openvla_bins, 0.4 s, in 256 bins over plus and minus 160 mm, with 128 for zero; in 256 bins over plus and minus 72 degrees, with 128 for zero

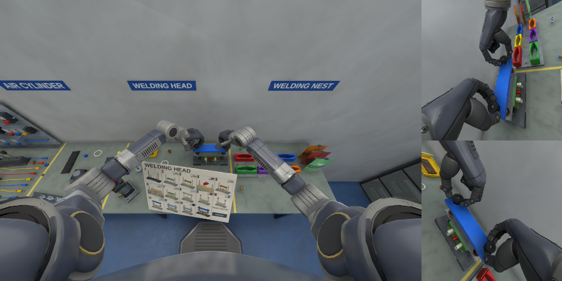R 76 29 775, 1 58 81, -40 -74 54, 26, tips 15 27 124, 24 68 126, 6 68 125, -10 40 59, -22 40 54. L -78 29 774, -1 58 81, -79 50 -36, 25, tips 17 -27 124, 23 -66 125, 6 -68 125, -10 -41 58, -21 -41 52. Base. Head 0 54. Camera 821, 0 -58 -81

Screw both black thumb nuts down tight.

129 128 129 128 88 71 73 128 127 129 128 128 128 128 128 128 128 128 130 129 128 130 129 127 128 128 88 71 65 128 128 128 128 128 128 128 128 128 128 128 128 128 128 128 128 128 128 128 128
